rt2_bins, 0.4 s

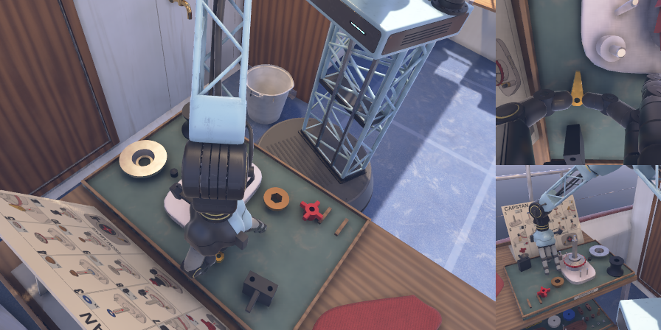R 699 449 37, 0 0 -100, -93 -37 0, 12, tips 0 -20 158, 30 104 173, 0 15 161, -30 106 171. Camera 820 709 699, -34 -51 -79, -88 47 7

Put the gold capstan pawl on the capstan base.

0 128 128 135 128 128 128 255 128 128 128 128 128 129 128 128 127 128 123 130
